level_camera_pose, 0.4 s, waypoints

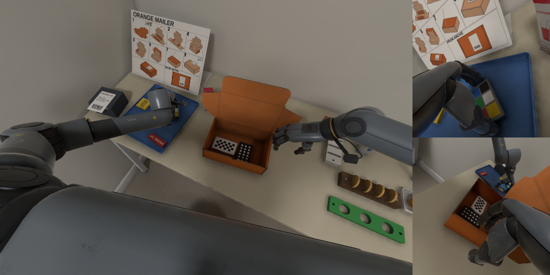R 283 537 264, 0 100 1, -93 0 36, 52, tips 16 13 124, 27 81 125, 6 82 125, -16 81 121. L -161 653 534, 1 100 2, 11 2 -99, 88, tips 16 5 123, 28 -97 125, 6 -102 124, -13 -40 67. Base. Camera 671, 0 87 50, 100 0 0
R571634316500600501407500536052t500500500i500500500m500500500r500500500 L460663383501600502511502401088t500500500i500500500m500500500r500500500 B500500500

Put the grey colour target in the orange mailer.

R571634316500600500407500536052 L459664383500600503511503401070t500496501i500504501m500509501
